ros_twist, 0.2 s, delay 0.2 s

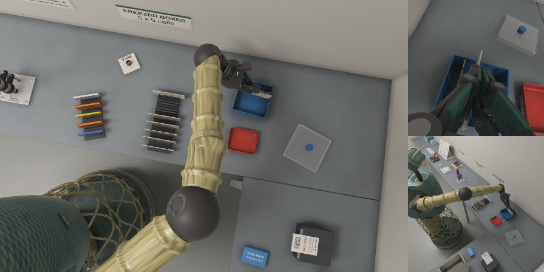R 947 23 916, 46 -57 -68, -78 -62 -1, 1. Camera 625 -120 1907, 8 10 -99, 82 -57 1

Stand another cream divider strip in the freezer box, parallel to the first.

twist: {linear: {x: 0.006, y: -0.009, z: -0.009}, angular: {x: 0.00, y: 0.00, z: 0.00}}
gripper: {position: 0.000}
